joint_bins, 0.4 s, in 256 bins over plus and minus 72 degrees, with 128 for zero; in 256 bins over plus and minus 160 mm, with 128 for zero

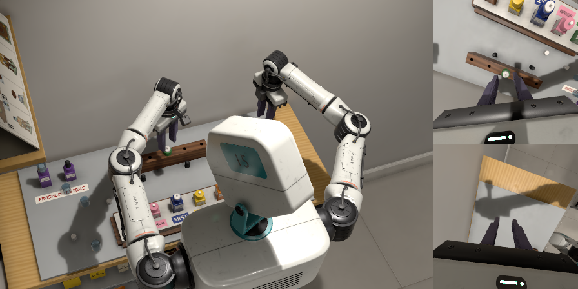R joints 87 39 -77 70 -96 99 111, 569 -289 159, 0 0 -100, -99 -16 0, 36. L joints 93 2 -97 45 -83 87 -107, 593 40 123, 0 0 -100, -50 87 0, 41. Torso joints 355. Base. Camera -544 404 1728, 54 -26 -80, -35 -94 7

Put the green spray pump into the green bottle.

128 128 128 128 128 128 128 71 122 127 126 127 126 122 128 33 128 128 128 128
